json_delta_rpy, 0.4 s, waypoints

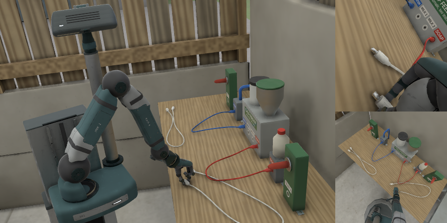R 43 457 836, 10 1 -99, -15 99 0, 5, tips 15 32 125, 16 59 126, 6 44 74. Base. Camera 1182 -121 1780, -82 38 -42, 46 88 -11

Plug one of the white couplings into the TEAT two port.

{"arm": {"position": {"x": 0.1, "y": 0.0, "z": -0.5}, "rotation": {"roll": 0.1, "pitch": 0.1, "yaw": -0.2}, "grip": 0.00, "thumb": {"thumb_x": 2.0, "thumb_y": 18.2, "thumb_z": -6.3}, "index": {"index_x": 3.2, "index_y": -16.8, "index_z": -6.6}, "middle": {"middle_x": 0.0, "middle_y": 0.1, "middle_z": -5.2}}, "base": {"forward": -0.1, "left": 0.0, "turn_left": 0.0}}
